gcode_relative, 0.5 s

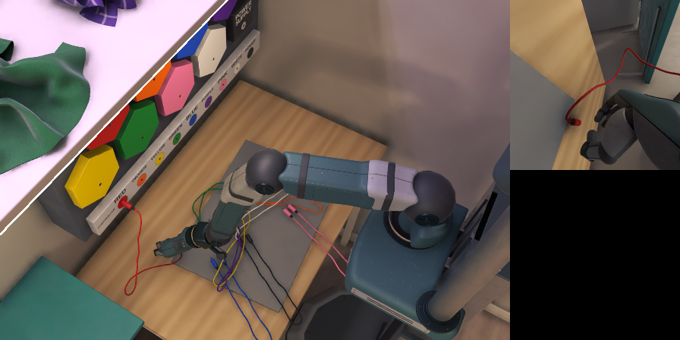R 660 203 44, 59 -31 -74, 47 88 0, 10, tips 17 28 105, 18 63 106, 7 43 73. Base. Camera 95 681 1493, 27 -48 -83, -86 -51 1

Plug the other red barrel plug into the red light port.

G91 G1 X2.2 Y0.2 Z-5.3 A-0.5 B0.3 C0.3 S15.1
M100 (thumb) 0.2 -3.2 1.5
M100 (index) -1.2 5.4 2.9
M100 (middle) -1.0 -0.5 0.5
